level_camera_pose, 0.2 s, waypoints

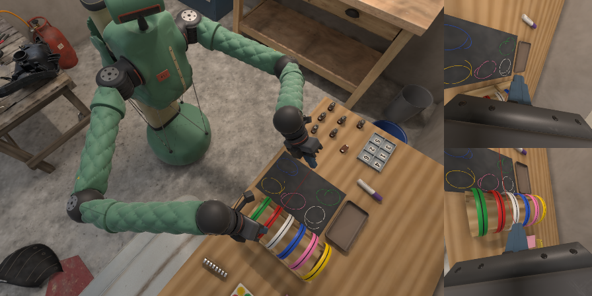R 112 741 68, 70 71 -8, 61 -65 -45, 0. L 301 742 283, 54 73 -42, 52 -68 -52, 0. Base. Camera 1779, -2 91 42, 100 2 0
R528685267570571492561435455000 L575685321554573458552432448000 B500500500

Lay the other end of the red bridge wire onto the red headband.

R522688261570571492561435455000 L571688315554573458552432448000
